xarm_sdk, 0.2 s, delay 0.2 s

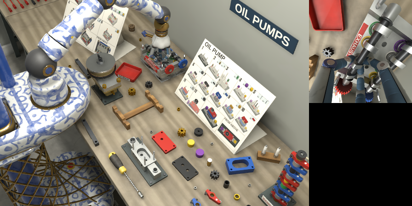R 626 51 85, -1 1 -100, 100 -1 -1, 16, tips 0 -23 146, 10 7 147, -12 7 147. Base. Camera -128 -1040 1236, 37 56 -74, 84 -55 1
arm.set_servo_cartesian([625.5, 51.2, 85.1, -179.2, -0.4, 89.4])
arm.set_gripper_position(98)
arm.move_thumb(0.0, -23.2, 146.1)
arm.move_index(9.7, 6.7, 146.8)
arm.move_middle(-11.6, 7.2, 146.6)
base.move(0.0, 0.0, 0.0)

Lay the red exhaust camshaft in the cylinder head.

arm.set_servo_cartesian([624.8, 51.3, 81.2, -179.2, -0.4, 89.4])
arm.set_gripper_position(0)
arm.move_thumb(0.0, -24.2, 146.1)
arm.move_index(8.6, 6.8, 146.8)
arm.move_middle(-10.7, 7.1, 146.5)
